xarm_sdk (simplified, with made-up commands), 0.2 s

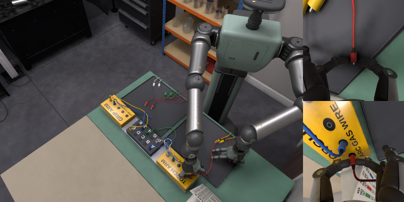R 750 -132 67, 15 18 -97, -60 80 5, 8, tips 0 -15 128, 23 78 145, 0 11 131, -23 79 145. L 581 66 8, 1 -3 -100, 5 100 -3, 23, tips 0 21 129, 23 -102 129, 0 -20 131, -23 -102 129. Base. Camera 1177 -205 1271, -56 -18 -81, -29 96 -1
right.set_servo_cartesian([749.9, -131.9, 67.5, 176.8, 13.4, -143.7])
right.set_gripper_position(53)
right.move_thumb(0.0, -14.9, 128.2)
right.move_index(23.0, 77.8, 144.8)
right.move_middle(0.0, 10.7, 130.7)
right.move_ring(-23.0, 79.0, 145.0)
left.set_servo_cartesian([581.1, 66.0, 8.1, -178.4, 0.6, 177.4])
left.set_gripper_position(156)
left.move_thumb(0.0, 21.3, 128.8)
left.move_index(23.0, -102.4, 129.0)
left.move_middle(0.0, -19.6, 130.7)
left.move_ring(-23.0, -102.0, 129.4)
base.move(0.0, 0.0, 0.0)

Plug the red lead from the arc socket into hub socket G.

right.set_servo_cartesian([749.0, -131.7, 53.7, 176.6, 13.0, -143.7])
right.set_gripper_position(0)
right.move_thumb(0.0, 3.8, 115.5)
right.move_index(23.0, 77.9, 144.7)
right.move_middle(0.0, -18.2, 108.0)
right.move_ring(-23.0, 79.7, 144.5)
left.set_servo_cartesian([580.5, 65.5, -0.2, -177.0, 0.2, 177.4])
left.set_gripper_position(154)
left.move_thumb(0.0, 20.4, 130.2)
left.move_index(23.0, -101.9, 129.6)
left.move_middle(0.0, -20.2, 130.7)
left.move_ring(-23.0, -101.9, 129.3)
base.move(0.0, 0.1, 0.0)
